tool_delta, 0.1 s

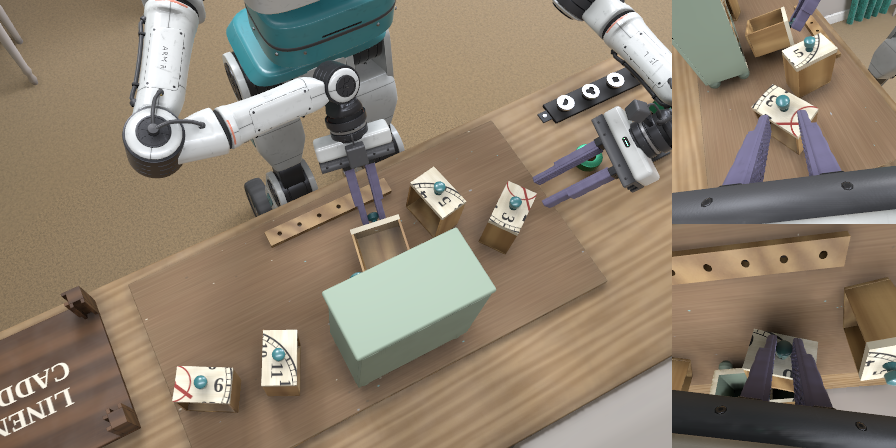R 56 1055 503, 25 81 -53, 96 -13 25, 20. L 356 991 519, -72 67 -17, -23 -1 97, 35. Base. Camera 1147, -1 91 42, 100 1 0

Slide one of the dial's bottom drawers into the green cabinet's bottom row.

R498499511501488478480 L500500500 B500500500
